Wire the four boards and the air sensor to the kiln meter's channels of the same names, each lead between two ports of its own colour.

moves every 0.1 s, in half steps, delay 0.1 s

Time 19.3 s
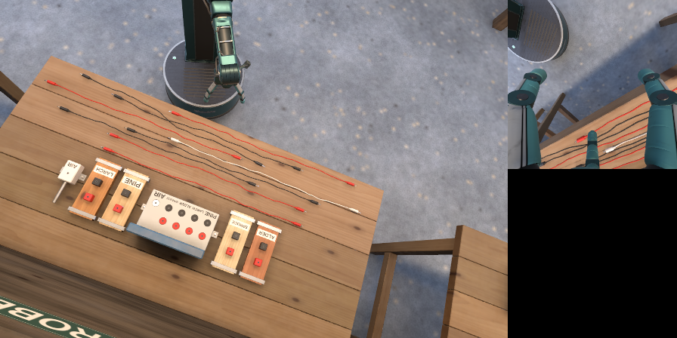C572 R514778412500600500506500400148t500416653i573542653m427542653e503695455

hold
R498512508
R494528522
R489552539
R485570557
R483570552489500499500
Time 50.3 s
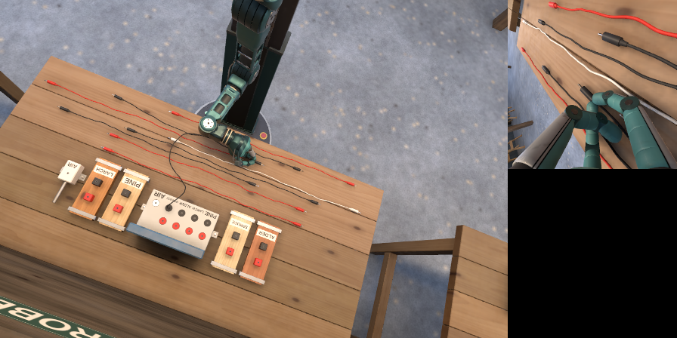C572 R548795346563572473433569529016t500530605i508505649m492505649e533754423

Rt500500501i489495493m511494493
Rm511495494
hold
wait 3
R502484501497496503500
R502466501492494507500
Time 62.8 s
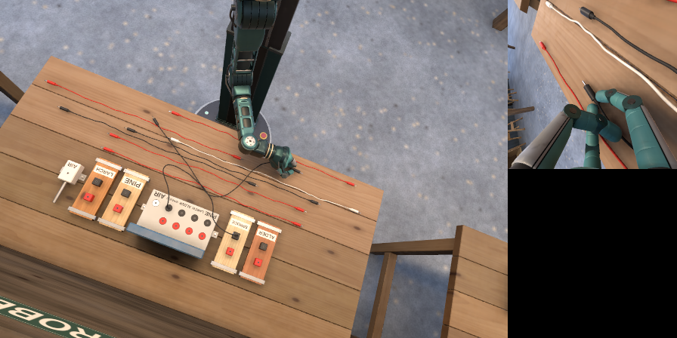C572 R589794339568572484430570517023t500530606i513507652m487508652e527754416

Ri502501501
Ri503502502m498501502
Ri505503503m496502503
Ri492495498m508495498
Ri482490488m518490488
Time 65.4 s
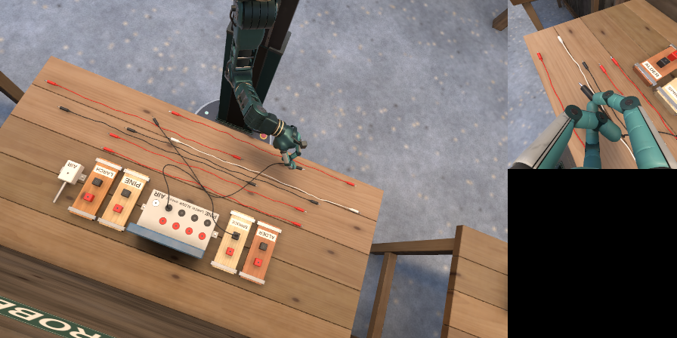C572 R575759330537568437407523471015t500529606i508505650m492504650e527754419

R403470429469518554500
R398472425474520556500
R396474424480522557500
R394474423487522558500
R395476421494524557500
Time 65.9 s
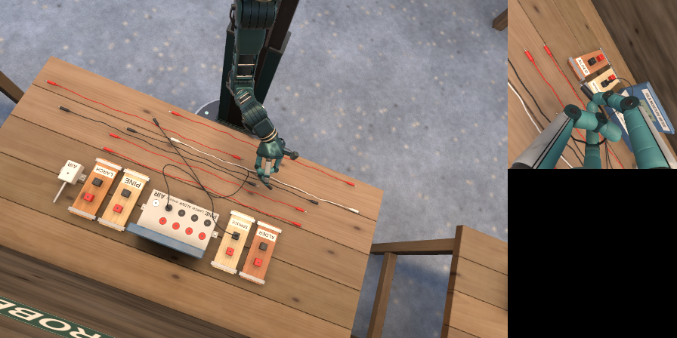C572 R550751312496560420404474485015t500529606i508505650m492504650e529754408

R395474421502526554500
R396476419510528551500
R396478419518530548500
R398486420526530545500
R409504425538526542500
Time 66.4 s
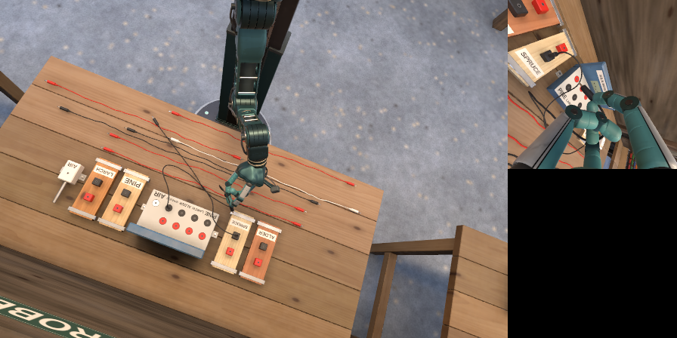C572 R517745290447553434428431502015t500529606i508505650m492504650e531746377

R425528437548522535500
R458560463555512529500
R485588484553504524500
R500598496537500515500
R502590501517500506500
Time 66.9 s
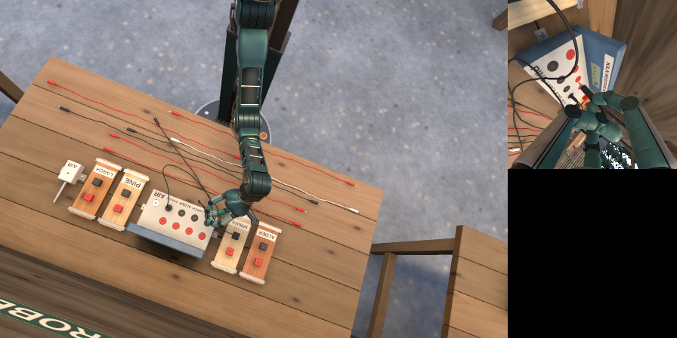C572 R506759281428558463446419478015t500529606i508505650m492504650e532735361

R503568503
R502548501
R500526500
hold
hold
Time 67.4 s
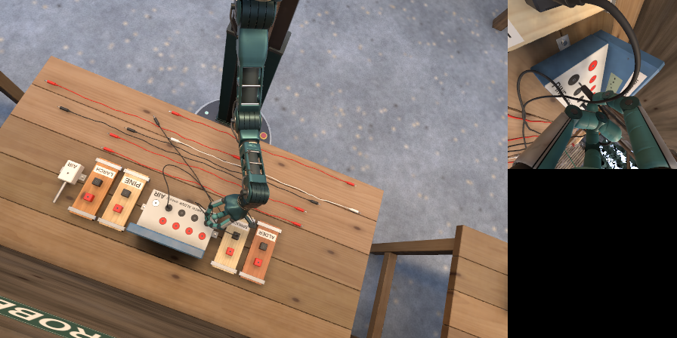C572 R506772282427559465447419475015t500529606i508505650m492504650e533736362

hold
R500500500503500497500
R501502498507500494500
R501502498508500493500
R501502498508500493500
R500502500
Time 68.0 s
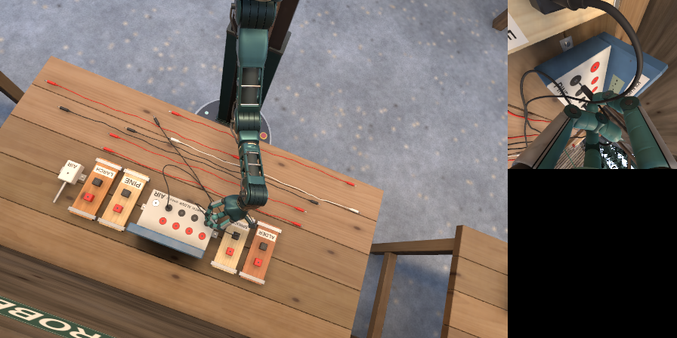C572 R507773281429562468444422471015t500529606i508505650m492504650e532735360

R500506500
R500508500
R500508500
R500510500
R500512500
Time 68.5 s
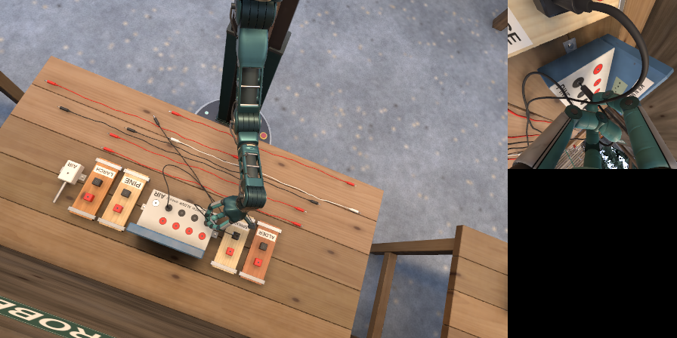C572 R507774281430564469443423470015t500529606i508505650m492504650e532734359

hold
R501506503503500499500
hold
hold
hold
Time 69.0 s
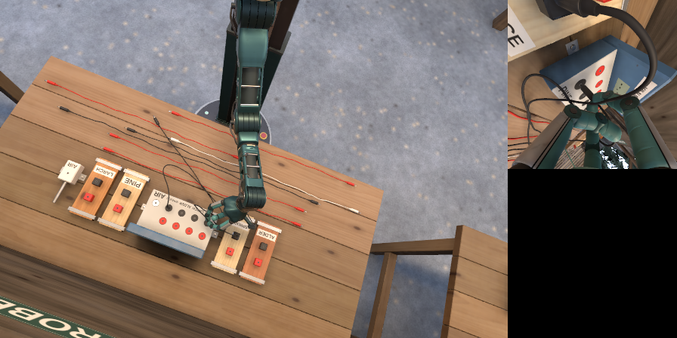C572 R507775281430565469443424470015t500529606i508505650m492504650e532734359

R500502500500500500500
hold
R499506502
R497512501
R498516499
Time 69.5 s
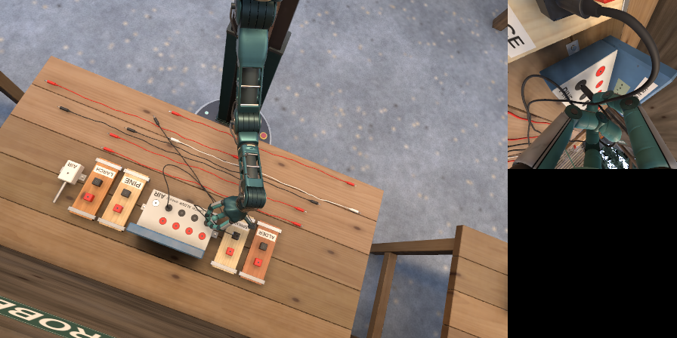C572 R507776281430564469443424470015t500529606i508505650m492504650e532734359

R500516500
R500520500
R499522502
R499522502
R499524502
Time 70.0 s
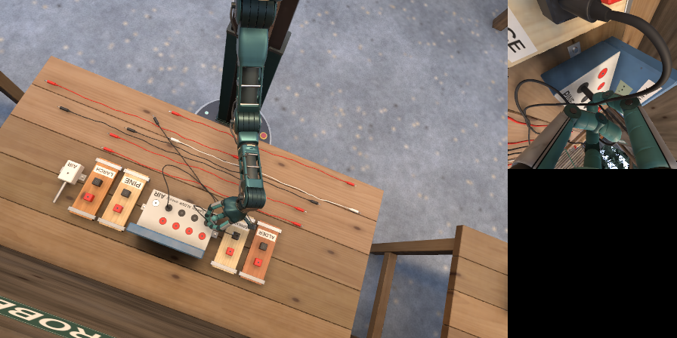C572 R507778281430564469443423471015t500529606i508505650m492505650e532734359

R499530502
R497534501t500500499
R498502495503500499500t500500498
R497500497
R497502497
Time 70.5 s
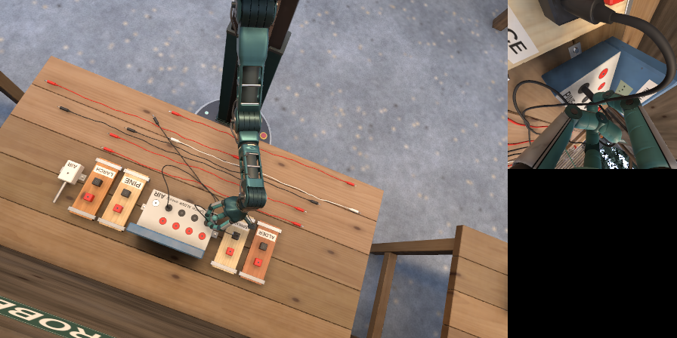C572 R507778281429563469444423471016t500529604i508505649m492505650e532734359

hold
Rt500500501
hold
hold
R499506502503500497500t500500501i508505499m492505499
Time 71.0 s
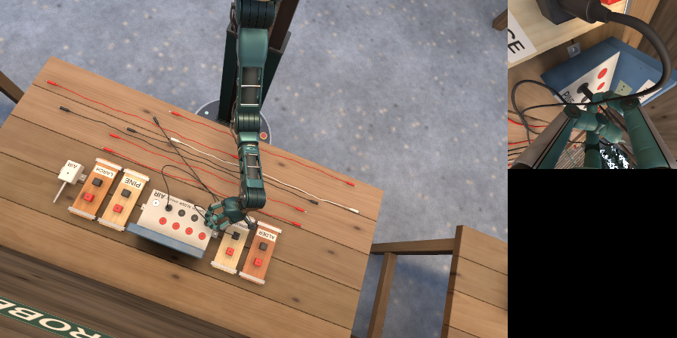C572 R507778281429563469443423471016t500529605i508505649m492505650e532734359

Rt500500501i509505499m491505499
Rt500500499i509505499m491505499
Ri506504501m494503501
R500498500i500500503m500500503
Ri497498503m503499503
